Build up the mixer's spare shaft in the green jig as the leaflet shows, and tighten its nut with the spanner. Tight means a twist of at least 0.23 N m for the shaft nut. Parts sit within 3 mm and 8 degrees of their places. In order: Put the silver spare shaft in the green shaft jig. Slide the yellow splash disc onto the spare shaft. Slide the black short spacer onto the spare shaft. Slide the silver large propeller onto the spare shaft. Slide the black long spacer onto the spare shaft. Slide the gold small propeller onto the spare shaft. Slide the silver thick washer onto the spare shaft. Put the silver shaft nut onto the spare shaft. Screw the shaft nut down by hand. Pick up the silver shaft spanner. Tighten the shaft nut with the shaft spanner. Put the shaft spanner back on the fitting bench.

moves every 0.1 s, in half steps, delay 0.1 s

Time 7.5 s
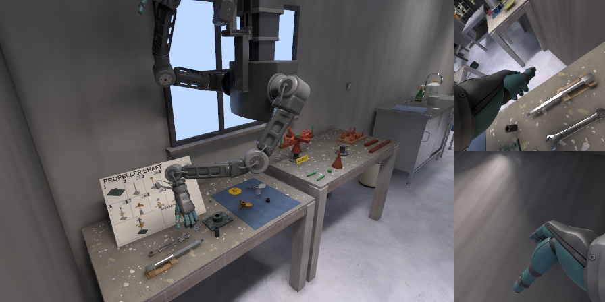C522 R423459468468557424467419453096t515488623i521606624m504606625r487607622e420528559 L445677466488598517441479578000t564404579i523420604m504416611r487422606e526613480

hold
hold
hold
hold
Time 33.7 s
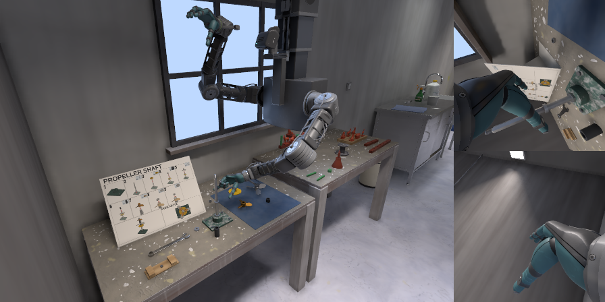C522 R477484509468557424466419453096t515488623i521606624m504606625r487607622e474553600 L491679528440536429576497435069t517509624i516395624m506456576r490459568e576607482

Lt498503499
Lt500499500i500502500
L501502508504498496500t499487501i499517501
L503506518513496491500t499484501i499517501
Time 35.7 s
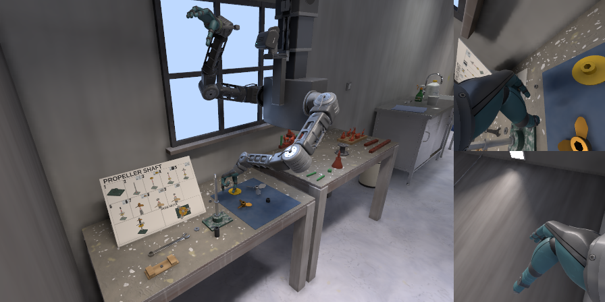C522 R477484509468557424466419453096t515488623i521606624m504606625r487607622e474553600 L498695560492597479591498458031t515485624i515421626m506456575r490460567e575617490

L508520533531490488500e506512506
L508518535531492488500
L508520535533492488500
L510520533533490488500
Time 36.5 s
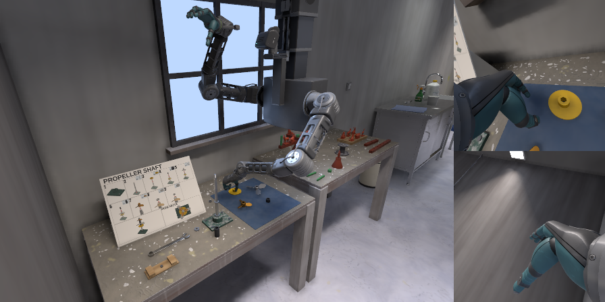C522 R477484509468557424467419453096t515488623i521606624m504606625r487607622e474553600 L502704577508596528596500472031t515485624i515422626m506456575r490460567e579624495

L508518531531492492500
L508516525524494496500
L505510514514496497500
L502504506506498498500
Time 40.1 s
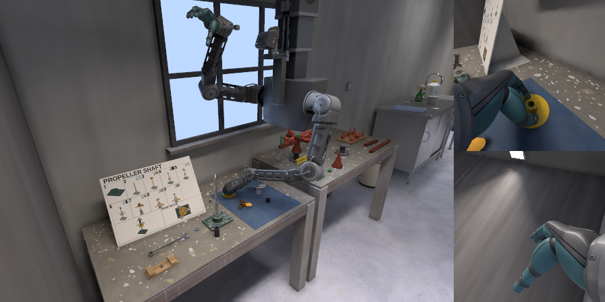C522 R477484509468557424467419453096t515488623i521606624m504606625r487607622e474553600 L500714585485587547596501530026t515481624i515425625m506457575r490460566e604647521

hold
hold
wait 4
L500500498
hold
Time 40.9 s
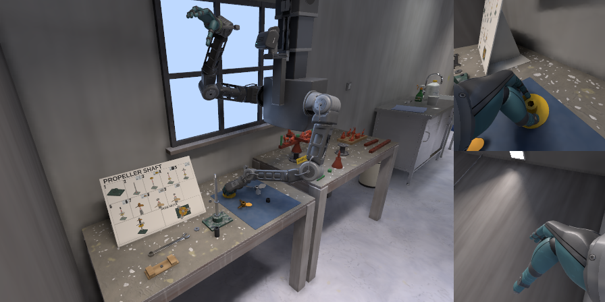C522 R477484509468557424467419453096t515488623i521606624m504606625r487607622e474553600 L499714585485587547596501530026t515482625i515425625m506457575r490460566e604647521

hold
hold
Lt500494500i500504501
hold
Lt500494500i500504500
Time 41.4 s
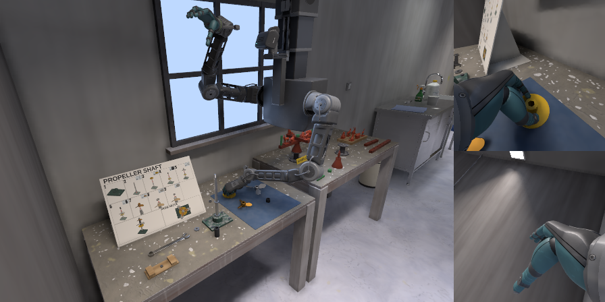C522 R477484509468557424466419453096t515488623i521606624m504606625r487607622e474553600 L499714585485587547596501529021t515478625i515427626m506457575r490460566e604647521

Lt500495500i500507500
Lt500495500i500507500
Lt500498500
Lt500495498i500505498m500500499
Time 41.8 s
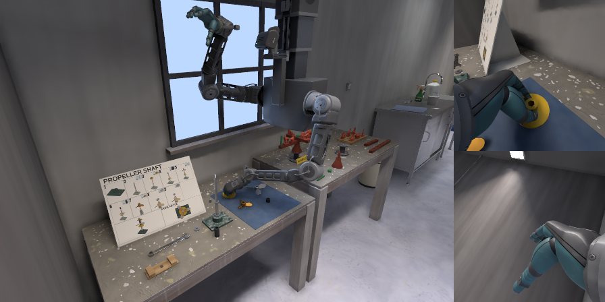C522 R477484509468557424467419453096t515488623i521606624m504606625r487607622e474553600 L499714585485587547596501530016t515475625i515432626m506457575r490460566e604647521

Lt500489497i501510497m500500497r500499498
Lt501484496i502514496r500500497
Lm500500497r500500497
L500490500i502514496m500500497r500500497
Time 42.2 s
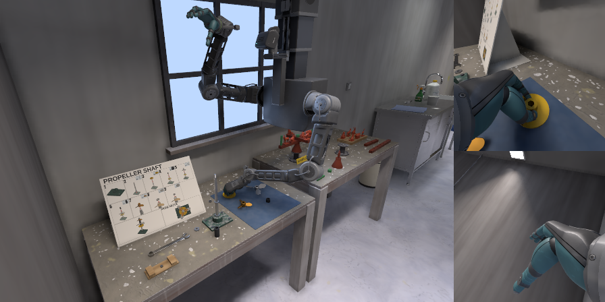C522 R477484509468557424466419453096t515488623i521606624m504606625r487607622e474553600 L499714585485587547596501530014t515473624i516432626m506456572r490460563e604647521

L500474498m500500497r500500497
L499456484i501515496m500500497
L500440466m500500497r500499497e502486446
L502434444500502500500e503478428
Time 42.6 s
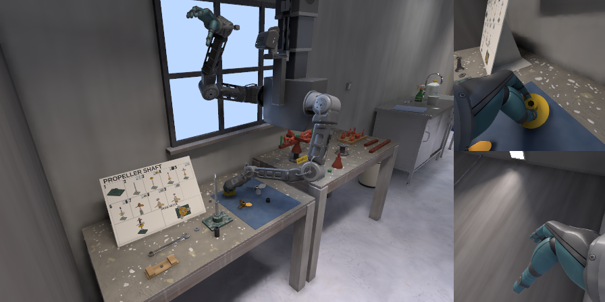C522 R477484509468557424466419453096t515488623i521606624m504606625r487607622e474553600 L499705581485587547596501530014t514473624i515433625m506456568r490459560e605645515

L505434426500504500500t503486496i502514496m500500497r500499497
L506436418500504498500
L504436416500504500500m500500497r500499498
L504436416502506500500
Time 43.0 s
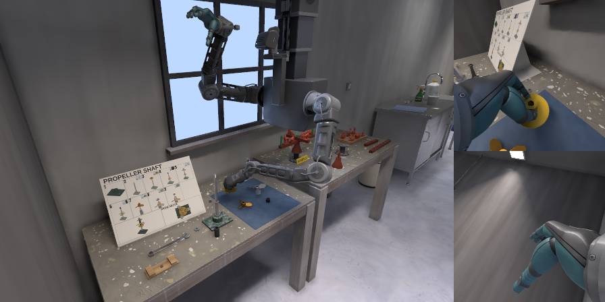C522 R477484509468557424467419453096t515488623i521606624m504606625r487607622e474553600 L501691565486587547596501527014t515473624i515433625m506456565r490458557e607639498

L504436416
L504436416500504500500m500499499r500499499e511446429
L504436418500504500500e513442431
L504438418500504500500e515440437
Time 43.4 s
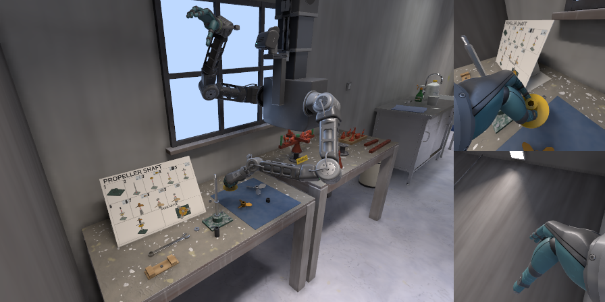C522 R477484509468557424467419453096t515488623i521606624m504606625r487607622e474553600 L502677546487587548597501524014t515473624i515433625m506456563r490457556e611627483

L506438416500504500500
L506438418500504500500
L504436418500504500500
L500436418500504500500
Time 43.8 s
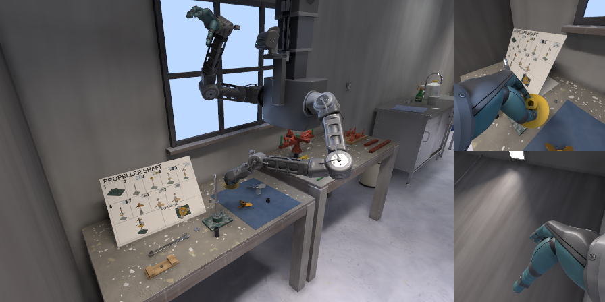C522 R477484509468557424467419453096t515488623i521606624m504606625r487607622e474553600 L503662526489587549598501521014t515473624i515433625m506455563r490457555e615614472

L496436417500504500500
L486438419500504500500
L471438424500504500500
L455440431500504498500
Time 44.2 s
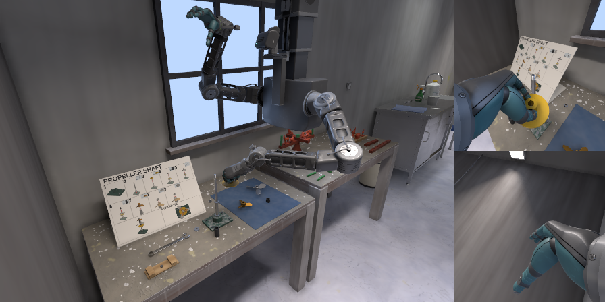C522 R477484509468557424466419453096t515488623i521606624m504606625r487607622e474553600 L500650511490587549598501519014t515473624i515433625m506455563r490457555e616604466

L440444438500504498500
L435452451500504500500
L440464464
L459478479500502500500e462488503
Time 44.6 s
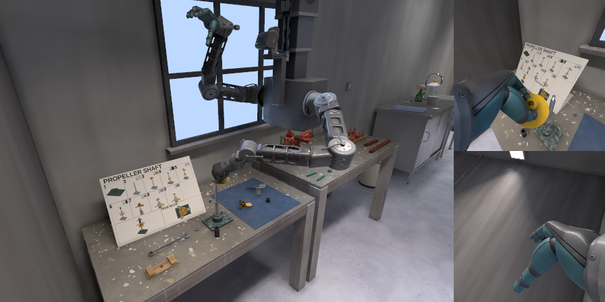C522 R477484509468557424467419453096t515488623i521606624m504606625r487607622e474553600 L487639500492587549599500516014t515473624i515433625m506455563r490457555e605600465

L481490491
hold
hold
hold
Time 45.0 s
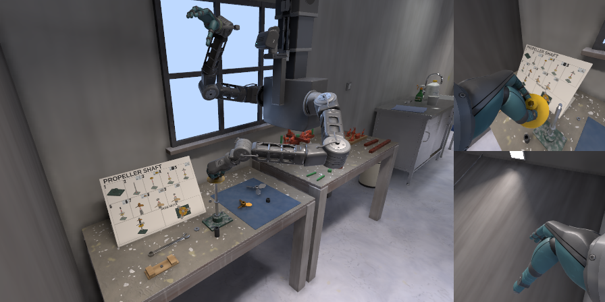C522 R477484509468557424466419453096t515488623i521606624m504606625r487607622e474553600 L485638499492587549599501516014t515473624i515433625m506455563r490457555e603599465

hold
L499502516t501486497
L497502536500498500500
L496504552500496502500
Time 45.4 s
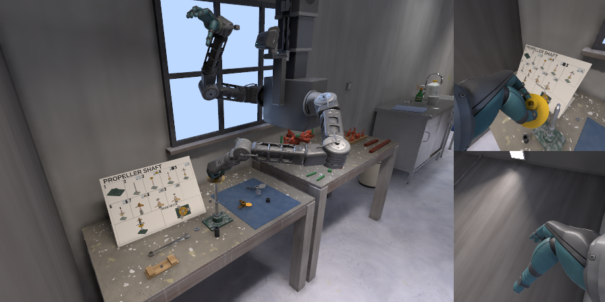C522 R477484509468557424466419453096t515488623i521606624m504606625r487607622e474553600 L484638502491587549599500516014t515473624i515433625m506455563r490457555e602600466

L496504556
L496502558500498500500
L494502556500496500500
L495510546
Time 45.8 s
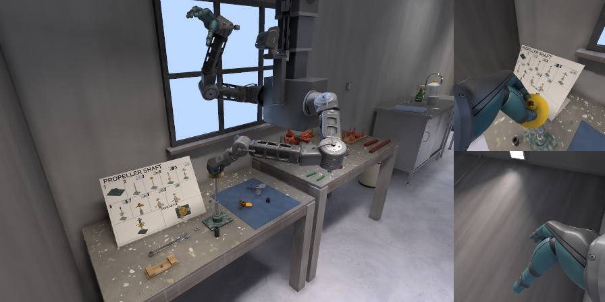C522 R477484509468557424467419453096t515488623i521606624m504606625r487607622e474553600 L483639514490587549598501519014t514473624i515433625m506455563r490457555e599602468

L498516530
L499516514
L500514504
L500514498
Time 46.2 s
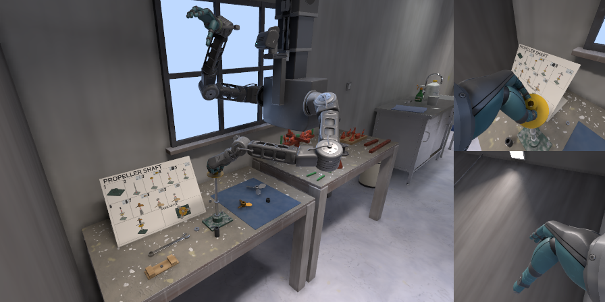C522 R477484509468557424467419453096t515488623i521606624m504606625r487607622e474553600 L483643518489587549598501519014t514473624i515433625m506455563r490457555e598604469

L500510498
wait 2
L500500500
hold
L500502500
L500508500
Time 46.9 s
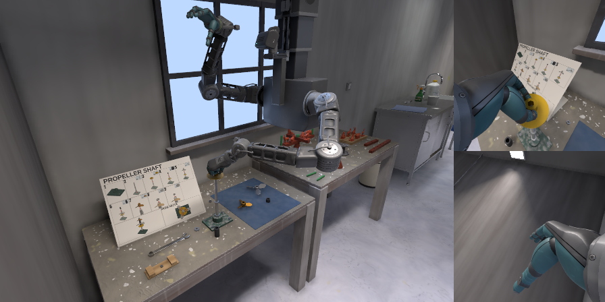C522 R477484509468557424467419453096t515488623i521606624m504606625r487607622e474553600 L483644518489587549598501519014t514473624i515433625m506455563r490457555e598604469

L500514500
L500522500
L500532500e502506502
L500554500e502514506
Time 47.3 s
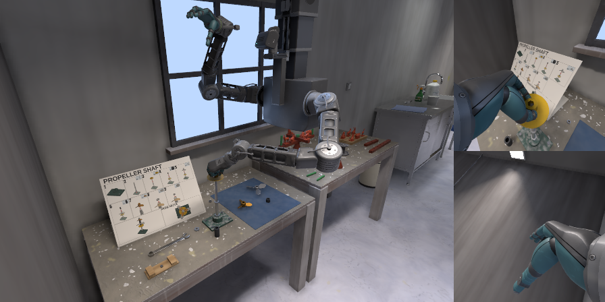C522 R477484509468557424466419453096t515488623i521606624m504606625r487607622e474553600 L483648518489587549598501519014t514473624i515433625m506455563r490457555e599606470

L500574500e501524512
L502582502
L500582500
L500582498
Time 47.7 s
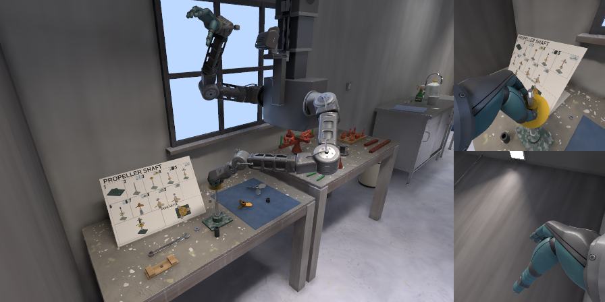C522 R477484509468557424467419453096t515488623i521606624m504606625r487607622e474553600 L483663518490587549598501519014t515473624i515433625m506455563r490457555e598612473

L500580500
L502568502
L500552500
L500534500
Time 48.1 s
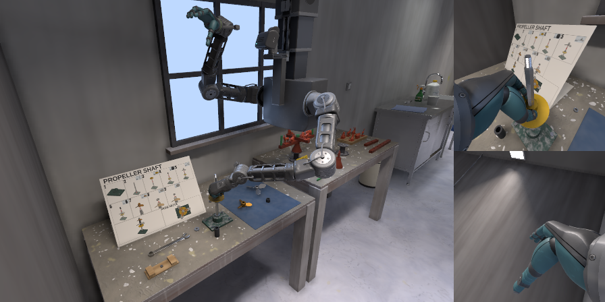C522 R477484509468557424467419453096t515488623i521606624m504606625r487607622e474553600 L483679519490587549598501519014t515473624i515433625m506455563r490457555e598617477

L500520500
hold
hold
L502504500
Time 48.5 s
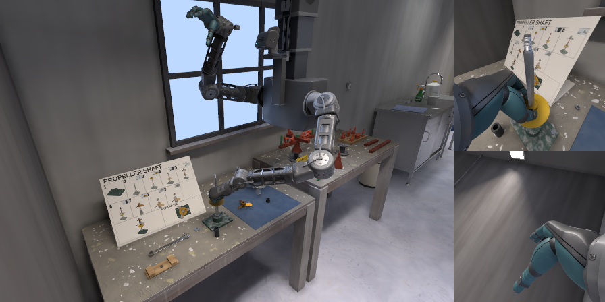C522 R477484509468557424467419453096t515488623i521606624m504606625r487607622e474553600 L483682518489587549598501519014t515473624i515433625m506455563r490457555e597618478

hold
Lt501489497i502510497
Lt500496499i500504499
L502502500t500501500i500499500
Lt500503500i500497500
Lt499505500i500495500
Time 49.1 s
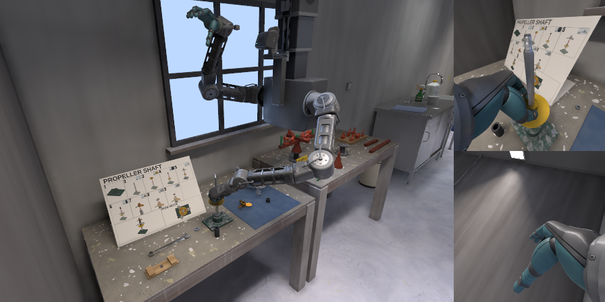C522 R477484509468557424467419453096t515488623i521606624m504606625r487607622e474553600 L483682518489587549598501519017t516475624i515431625m506455563r490457555e597618478

Lt499513500i500488500m500501505r500502504
L500500500t498514500i500488500m500502507r500503506
L502496494t498514500i500489500m500501509r500503507
L503490484t498509499i500496500m500500506r500501506
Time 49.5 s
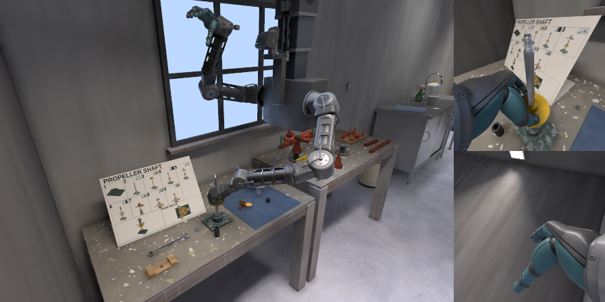C522 R477484509468557424467419453096t515488623i521606624m504606625r487607622e474553600 L483682518490587549598501519035t515487624i515419625m506457570r490460561e597618478

L507480464t499502500i500502500m500499504r500500505e509478481
L510470443t500496500i500504500
L515466427
L523472429t501496500m500500501
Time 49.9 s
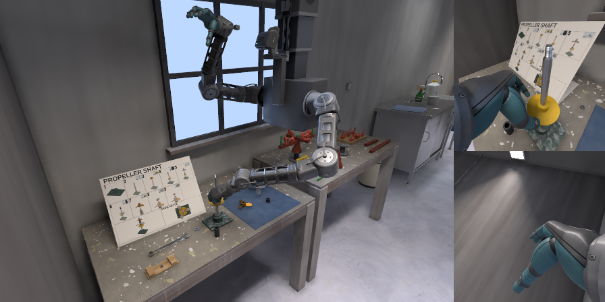C522 R477484509468557424467419453096t515488623i521606624m504606625r487607622e474553600 L485677507489587549598501519034t515487624i515421625m506456573r490460566e601612473

L542494471500504500500
L563518517500506500500
L575532548500508498500t500499500
L574534556500508500500
